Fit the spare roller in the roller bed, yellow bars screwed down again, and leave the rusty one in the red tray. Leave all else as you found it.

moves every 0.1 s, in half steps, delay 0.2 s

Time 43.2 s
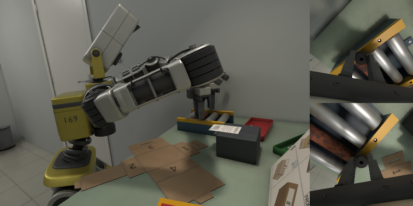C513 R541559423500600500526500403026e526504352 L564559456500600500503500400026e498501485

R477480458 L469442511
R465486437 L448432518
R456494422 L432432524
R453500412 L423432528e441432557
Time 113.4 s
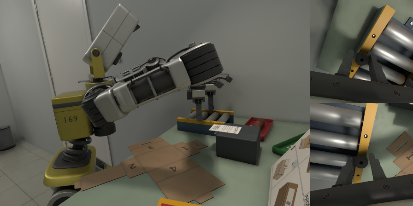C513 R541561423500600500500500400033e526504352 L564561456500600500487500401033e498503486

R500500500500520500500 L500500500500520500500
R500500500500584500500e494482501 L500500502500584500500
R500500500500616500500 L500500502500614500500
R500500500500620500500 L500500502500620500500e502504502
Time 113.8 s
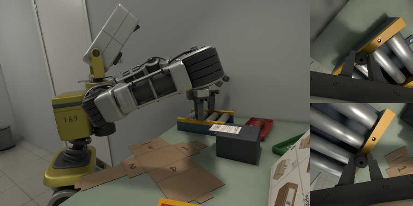C513 R541561423500600500503500400026e527505352 L564561455500600500490500401026e498502486

R500500500500620500500 L500500500500622500500
R500500500500620500500 L500500500500622500500
R500500500500620500500e490476501 L500500500500620500500
R500500500500616500500 L500500500500614500500
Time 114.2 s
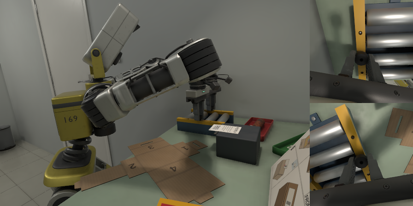C513 R541561423500600500418500443026e525501353 L564561455500600500411500455026e499505487

R500500500500592500500 L500500502500590500500
R500500500500560500500 L500500500500560500500
R500500500500530500500 L500500500500530500500
L500500500500510500500
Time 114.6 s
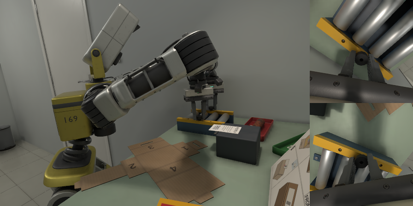C513 R541561423500600500400500507026e524497354 L564561455500600500402500520026e499506488

hold
hold
R500500500500450500510 L500500500500450500510
R500500500500400500507e504514494 L500500500500400500507
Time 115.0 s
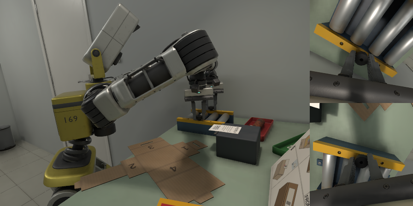C513 R541561423500600500401500511026e524497354 L564561455500600500403500524026e499507488

R500500500500382500500 L500498500500382500500
R500498500500380500500 L498498500500380500500e496486496
R500500500500380500500 L500500500500380500500
R500500500500380500500 L500500500500380500500
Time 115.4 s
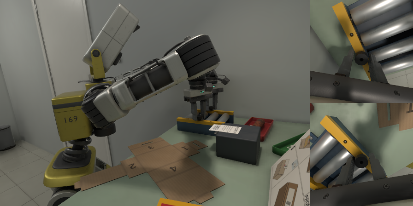C513 R541561423500600500423500437033e525500353 L564561456500600500415500447033e499505487

R500502500500380500500e506516499 L500500500500380500500
R500500498498384500500 L500500500500384500500
R500500500500410500500 L500500498500410500500
R500500500500448500489 L500500500502448500490
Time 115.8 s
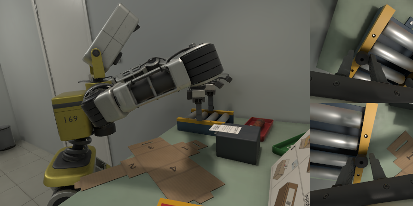C513 R541561423500600500500500400033e526504352 L564561456500600500486500401033e499503486

R500500500500520500500 L500500500500520500500
R500500500500584500500e494484501 L500500500500584500500
R500500500500614500500 L500500502500614500500e502506504
R500500500500620500500 L500500502500620500500
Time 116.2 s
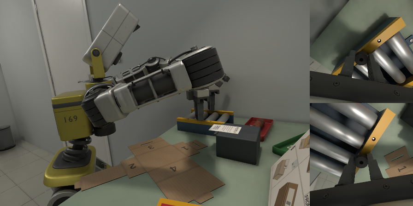C513 R541561423500600500492500400026e526504352 L564561455500600500479500402026e499503486

R500500500500622500500 L500500502500620500496
R500500500500622500500e492480503 L500500500500620500500
R500500500500620500500 L500500500500622500500
R500500500500614500500 L500500500500616500500
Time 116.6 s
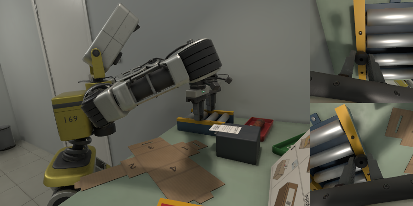C513 R541561423500600500417500444026e525500353 L564561455500600500411500455026e499505487

R500500500500590500500 L500500502500590500500
R500500500500552500510e496488502 L500500502500552500510
R500500500500482500507 L500500500500480500507
R500500500500416500500 L500500500500416500500e496490496
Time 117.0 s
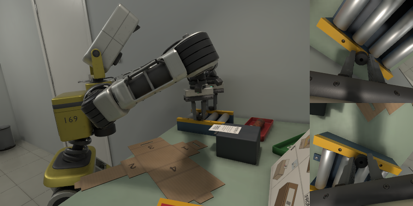C513 R541561423500600500400500502026e524498353 L564561455500600500401500516026e499507488

R500500498500384500500 L500500498500386500500
R500500498500380500500e506518497 L500500500500380500500
R500500500500380500500 L500500500500380500500
R500500500500380500500 L500500500500380500500
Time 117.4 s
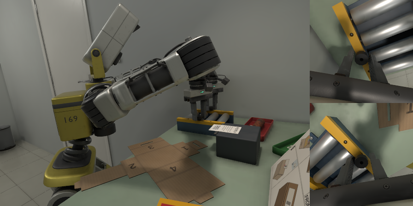C513 R541561423500600500416500445034e525500353 L564561455500600500410500457033e499505487

R500500500500380500500e506516499 L500500500500380500500
R500500500500384500500 L500500500500384500500
R500500500500410500500 L500500500500410500500e495486492
R500502500498448500490 L500500498500448500489
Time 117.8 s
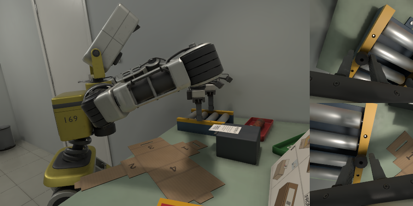C513 R541561423500600500500500400033e526505352 L564561456500600500486500401033e499503486

R500500500500520500500 L498500500500518500500
R500500500500584500500e494482501 L500500502500584500500
R500500500500614500500 L500500502500616500500
R500500500500622500496 L500500502500622500500
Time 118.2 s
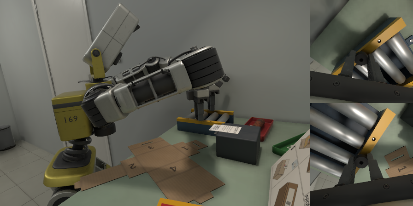C513 R541561423500600500493500400026e526504352 L564561455500600500480500402026e498503486

R500500500500622500500 L500500502500620500500
R500500500500620500500e492478503 L500500502500620500500
R500500500500620500500 L500500502500620500500
R500500500500616500500 L500500502500616500500
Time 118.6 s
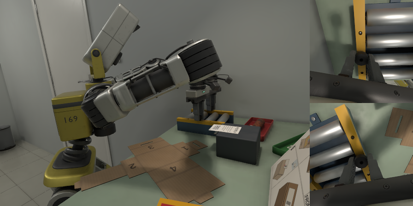C513 R541561423500600500418500443026e525500353 L564561455500600500411500455026e499505487

R500500500500590500500 L500500502500590500500
R500500500500552500510 L500500502500552500510
R500500500500480500507e500498500 L500500502500480500507
R500500500500416500500 L500500500500416500500
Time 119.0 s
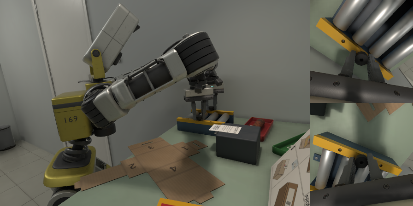C513 R541561423500600500400500505035e524498353 L564561455500600500402500518028e500507488

R500500500500386500500 L500500498500386500500
R500500498500380500500 L500500498500380500500e495486494
R500500500500380500500 L500498500500380500500
R500500500500380500500e504514498 L500498500500380500500
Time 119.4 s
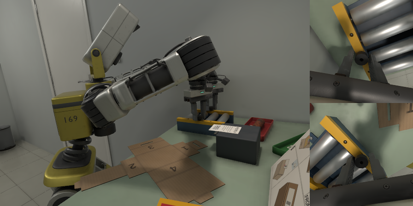C513 R541561423500600500423500437033e525501352 L564561456500600500415500447033e499505487

R500500500500380500500 L500502500500380500500
R500498500500384500500 L500500500500384500500
R500500500498408500500 L500498498500410500500
R500500500498448500489 L500500500502448500490
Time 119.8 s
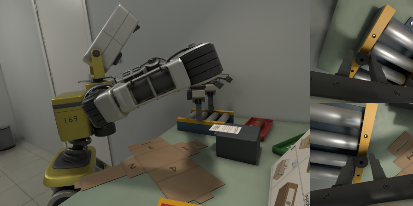C513 R541561423500600500500500400033e526505352 L564561456500600500486500401033e498503486

R500500500500520500500e498492500 L500500500500518500500
R500500500500584500500 L500500502500584500500
R500500500500616500500 L500500502500616500500
R500500500500622500500e492478501 L500500502500620500496
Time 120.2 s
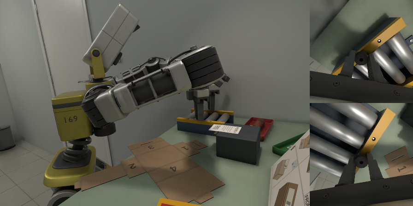C513 R541561423500600500493500400025e526504352 L564561455500600500479500402026e499503486

R500500500500620500500 L500500502500620500500
R500500500500620500500 L500500502500620500500e500504504
R500500500500620500500 L500500502500620500500
R500500500500616500500 L500500502500616500500
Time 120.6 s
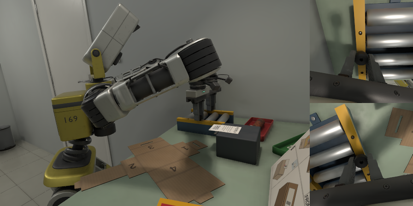C513 R541561423500600500418500443025e525500353 L564561455500600500411500455026e499505487

R500500500500590500500 L500500502500590500500
R500500500500560498500e494484501 L500500502500560500500
R500500500500530498500 L500500502500530500500
R500500500500510500500
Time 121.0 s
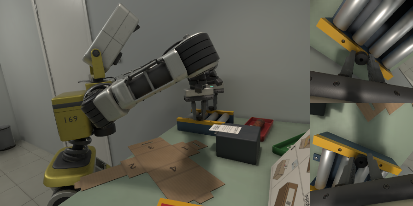C513 R541561423500600500400500507025e524497353 L564561455500600500402500520026e499506488

hold
L500500502500500500500
hold
hold
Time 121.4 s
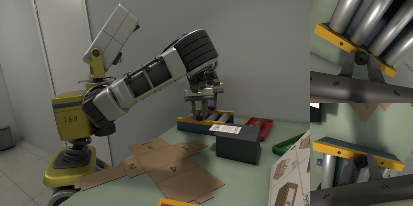C513 R541561423500600500401500511025e524497354 L564561455500600500403500525026e500507488

R500500500500450500510 L500500502500448500510
R500500500500400500507 L500500502500398500507
R500500500500382500500e506518495 L500500498500380500500
R500500498500380500500 L500500498500380500500
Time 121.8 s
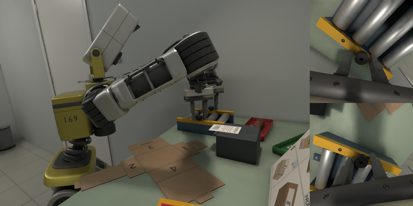C513 R541561423500600500401500487035e524498353 L564561456500600500400500500036e499506488

R500500500500380500500 L500500500500380500500e495486494
R500502500500380500500 L500500500500380500500
R500500500500380500500e504514498 L500500498500380500500
R500500500500384500500 L500500498500384500500
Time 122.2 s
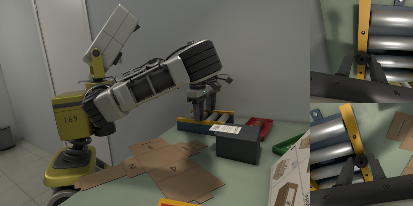C513 R541561423500600500458500409032e526503352 L564561456500600500446500416033e499504486

R500498500500410498500 L500500500500410500500
R500500500500448500490 L500500500500448500489
R500502500500520500500 L500500500502520500500
R500502500500584500500e496484504 L498500500500584500500
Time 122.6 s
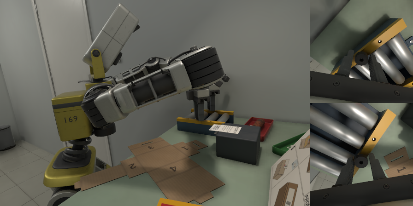C513 R541561423500600500521500402030e527506352 L564561455500600499508500400031e498503486

R500502500500614500500 L498500502500614500500
R500502500500620500500 L500500502500622500500
R500502500500622500496e494480503 L500500502500622500500
R500502500500622500500 L500500502500620500500
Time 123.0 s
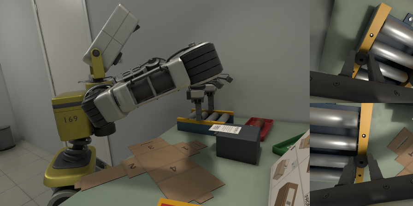C513 R541561423500600500451500413026e526503352 L564561455500600500439500421026e499504487

R500502500500620500500 L500500502500620500500
R500502500500614500500e492480503 L500500502500616500500
R500502500500590500500 L500500502500590500500
R500502500500560500500 L500500502500560500500
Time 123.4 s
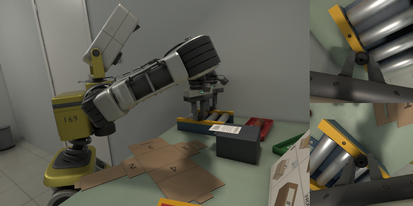C513 R541561423500600500401500483026e524498353 L564561455500600500400500496026e499506488

R500502500500530500500 L500500502500530500500
R500502500500510500500 L500500502500510500500
hold
hold
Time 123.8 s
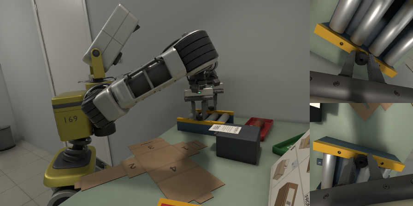C513 R541561423500600500401500511026e524497354 L564561455500600500403500525026e500507488

R500500500500450500510 L500500502500450500510e496488496
R500500500500400500507 L500500502500400500507
R500502500500380500500e508522495 L500500500500378500500
R500500500500384500500 L500500498500384500500
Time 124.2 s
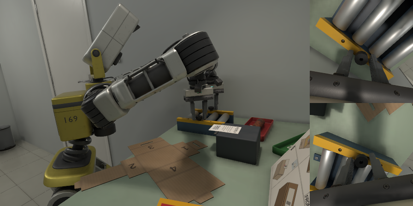C513 R541561423500600500401500487036e524498353 L564561456500600500400500501036e499506488

R500500500500412500500 L500500500500412500500
R500500500500442500500 L500500500500442500500
R500500500500458500500 L500500500500458500500
R500498500500462500500e500500500 L500500498500462500500
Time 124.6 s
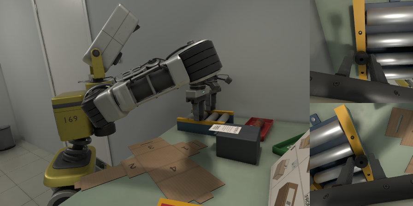C513 R541561423500600500438500421033e526503352 L564561456500600500428500430033e499504487

R500500500500462500500 L500500498500460500500
R500500500500460500500 L500500500500460500500
R500500500500460500500 L500500500500462500500
R500500500498460500500 L500500500500462500500
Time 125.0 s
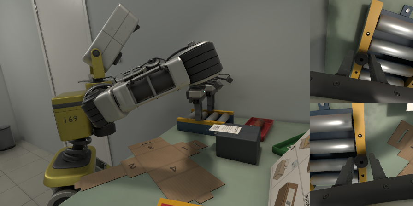C513 R541561423500600500460500408033e526503352 L564561455500600500449500414033e499504487

R500500500500460500500 L500500500500460500500
R500500500500462500500 L500500500500460500500
R500500498500462500500 L500500500502460500500
R500500500500460500500e500500500 L500500500502460500500
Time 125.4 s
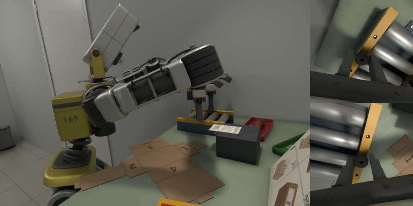C513 R541561423500600500493500400033e526505352 L564561456500600499480499402033e499503486

R500500500500458500500 L500500500500458500500
R500500500500462500483 L500500500500462500484
R500502500500490500500 L500500500500490500500
R500500500500522500500 L500500502500522500500
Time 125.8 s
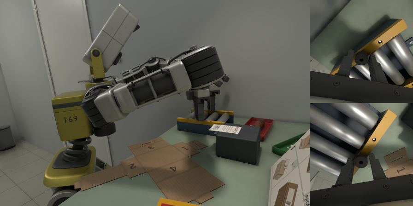C513 R541561423500600500519500402033e527505352 L564561455500600500506500400028e499503486

R500500500498538500500 L500500502500538500500
R500500500498540500500 L500500502500540500500
R500500500500540500500 L500500502500540500500
R500500498500540500500 L500500500500540500500
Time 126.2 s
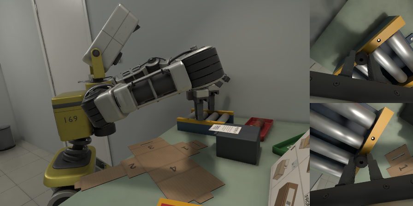C513 R541561423500600500501500400025e527505352 L564561455500600500488500401026e499503486

R500500498500540500500e496488502 L500500500500540500500
R500500500500540500500 L500500502500542500500
R500500500500540500500 L500500502500542500500
R500500500500540500500 L500500502500542500500
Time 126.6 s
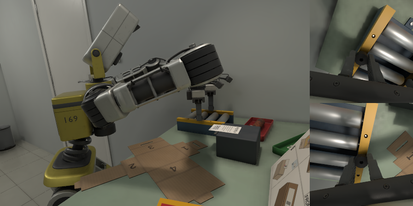C513 R541561423500600500471500404025e526503352 L564561455500600500460500408026e499504487

R500500500500494500500 L500500500500494500500
R500500500500476500500
hold
hold
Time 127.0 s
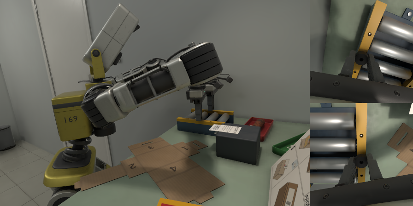C513 R541561423500600500467500406025e526504352 L564561455500600500455500411026e499504487

hold
R500500500500514500500 L500500500500498500513
R500500500500530500500
R500500500500538500500
R500500500500540500500
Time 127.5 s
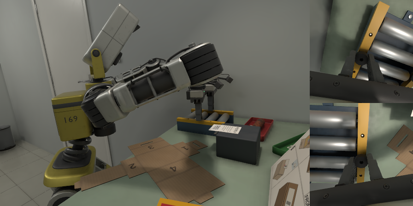C513 R541561423500600500460500408025e526503352 L564561455500600500455500411038e499504487

R500500500500540500500
R500500500500540500500e496488502
R500500500500540500500
R500500500500538500500
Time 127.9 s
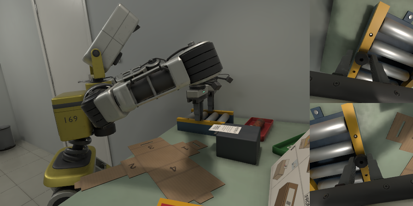C513 R541561423500600500436500423025e526502353 L564561455500600500456500410038e499504487

R500500500500530500500
R500500500500498500500
hold
hold
